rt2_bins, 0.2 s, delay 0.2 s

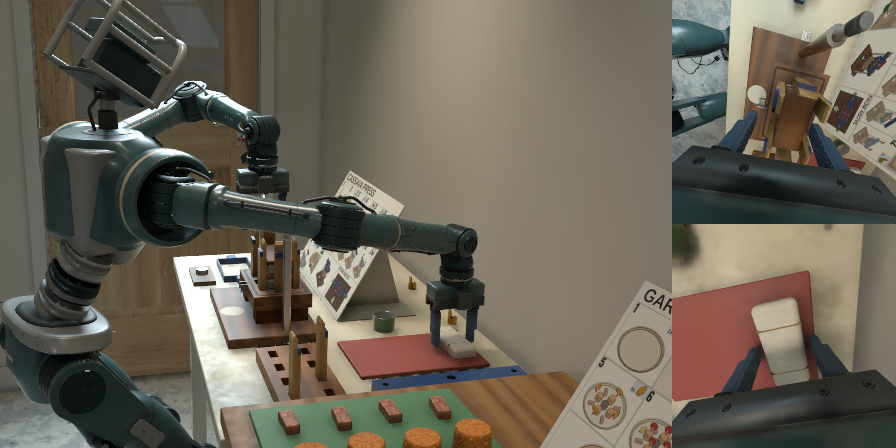R 552 -480 32, 1 -1 -100, 94 -34 1, 68. L 344 -79 217, 1 0 -100, 93 -37 0, 72. Base. Camera -561 -1476 658, 60 76 -26, 79 -62 3

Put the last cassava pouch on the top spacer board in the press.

0 128 128 128 128 128 129 153 123 161 118 128 128 128 88 128 128 128
